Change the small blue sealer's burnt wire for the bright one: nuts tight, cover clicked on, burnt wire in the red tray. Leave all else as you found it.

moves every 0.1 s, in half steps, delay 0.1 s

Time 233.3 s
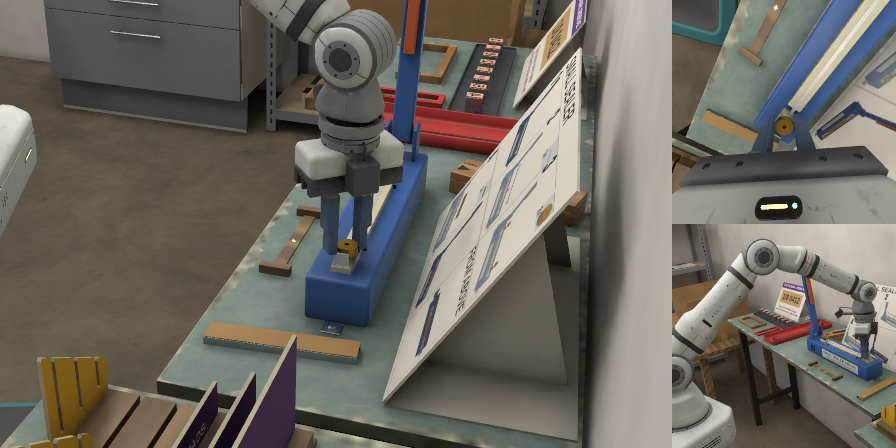C528 R508626478500600500595500532025e431527510

R506500499498630500500
R504500497500630502500
R503500495500632502500
R503500495500632502500
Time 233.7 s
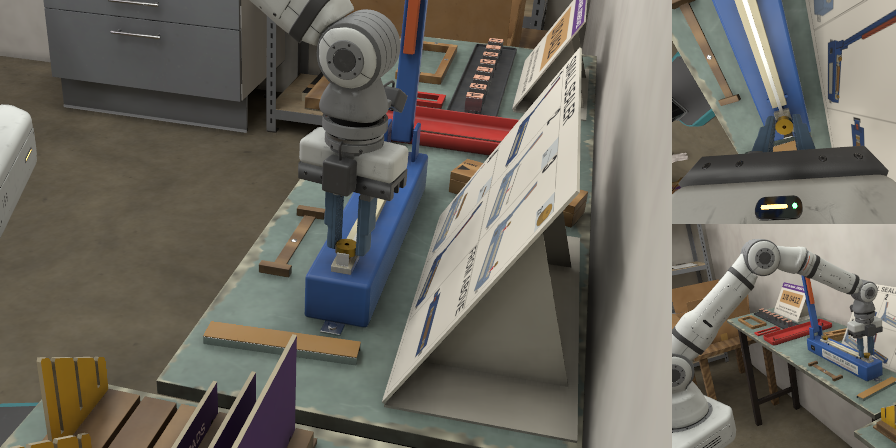C528 R509627477500600500578500437025e432528510

R501500496498578500510
R498500500500482500505
R496500503500404500500
R494500503500372500500
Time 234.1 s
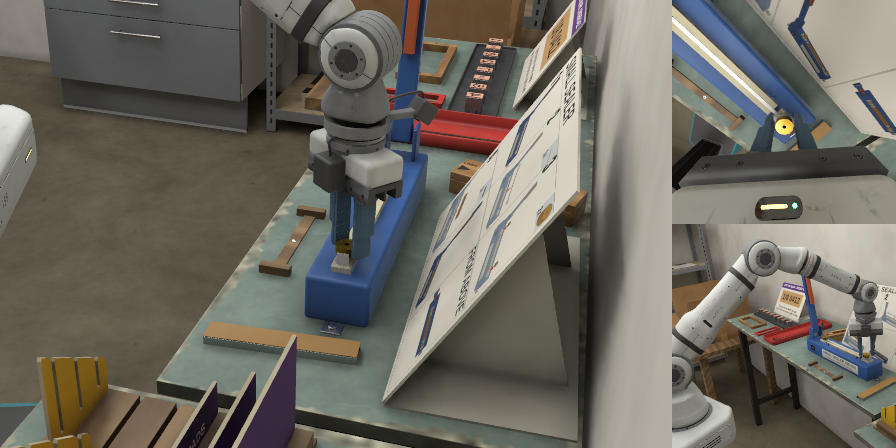C528 R509627477500600500574500433035e432528510

R494498503500368500500
R494498501500370500500
R494500499502370500500
R494500499502370498500
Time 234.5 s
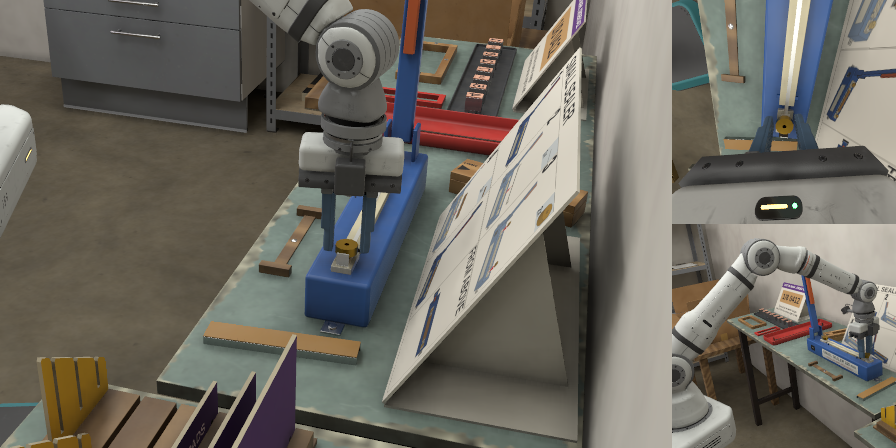C528 R508627477500600500599500516030e432527510

R498498498500422498490
R502498500500518500500
R502498502500596502500
R504498501500626502500
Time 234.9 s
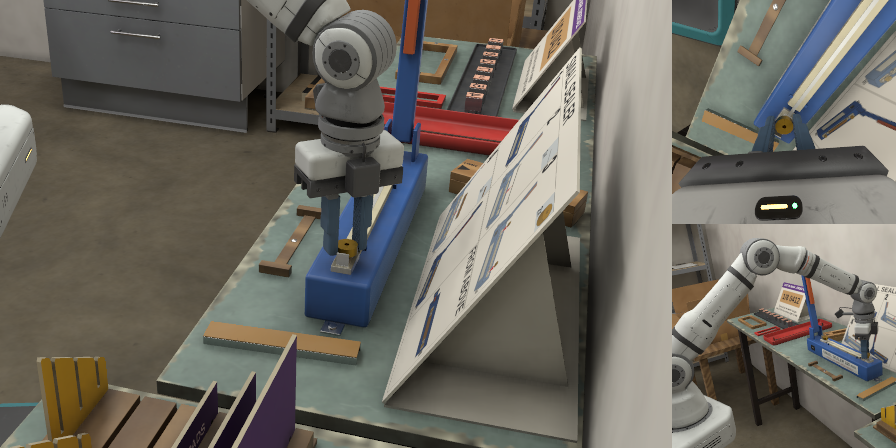C528 R508627477500600500595500532025e431527510

R504498499498630500500
R504498499498630500500
R504498497498632502500
R503498495500632502500
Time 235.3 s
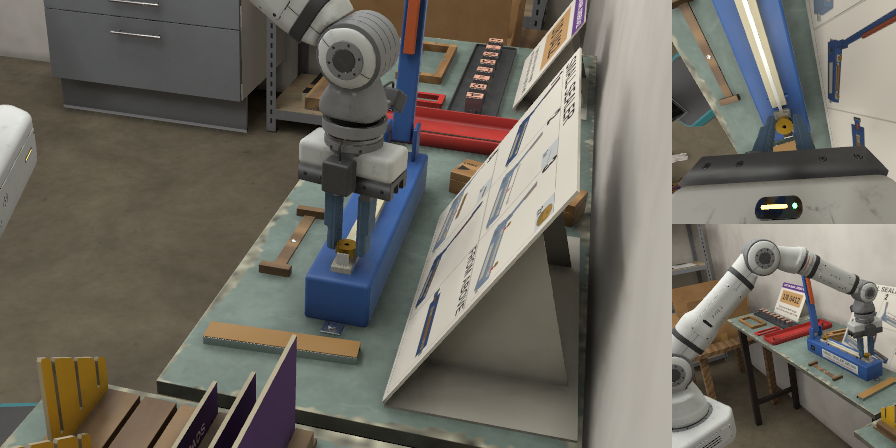C528 R509627477500600500584500446025e432527510

R502498498500578500510
R498498500500482500505
R496498503500404500500
R494500503500372500500
